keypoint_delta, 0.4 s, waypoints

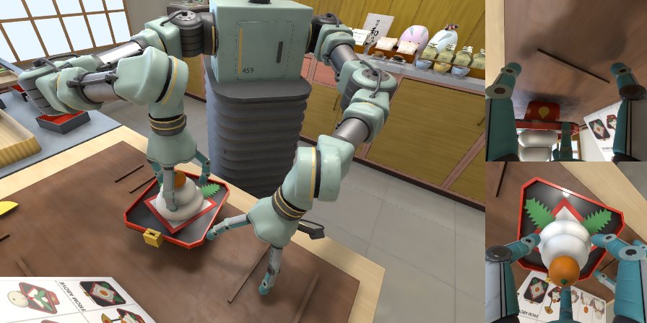R -120 380 371, 1 100 0, 86 -1 -50, 90, tips 0 -53 147, 45 26 146, -46 26 147. L 35 456 275, -37 93 3, 37 18 -91, 142, tips 0 82 147, 71 -41 147, -71 -41 146. Base. Camera 515, 3 63 78, 100 -5 0

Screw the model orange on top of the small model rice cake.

R497500501509501495492501505t500504500i495497501m504498500 L496500501t500500500m499499500 B500500500
